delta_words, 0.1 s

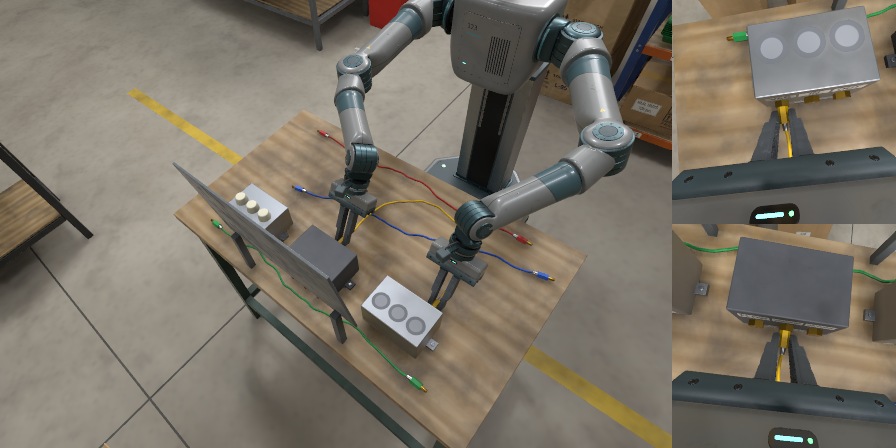R -95 993 662, -29 90 -33, -75 0 66, 16. L 144 993 450, -29 91 -31, -75 -1 67, 16. Base. Camera 1041, -9 81 58, 99 11 0

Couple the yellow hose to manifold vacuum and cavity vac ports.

R right 2 up 1 away 1 tipaway 0 open 18 L right 1 down 1 away 1 tipaway 0 open 18 B500500500
